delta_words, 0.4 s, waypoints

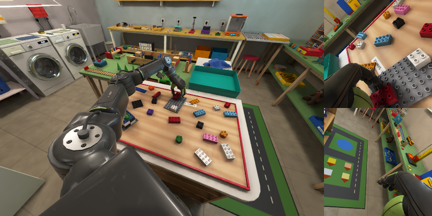R 567 232 -168, 0 100 0, 70 0 71, 96, tips 15 -12 123, 21 106 124, 4 106 125, -13 107 122, -28 104 102. L 102 450 570, 1 100 1, -88 0 47, 25, tips 14 -24 124, 24 -64 125, 7 -65 124, -10 -43 56, -22 -41 51. Base. Head 44 45. Camera 487, 0 71 71, 100 0 0

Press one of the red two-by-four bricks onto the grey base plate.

R away 3 tipaway 0 L left 2 tipleft 1 close 14t501490498i499505499m500504499r500500500l500500500 B500500500
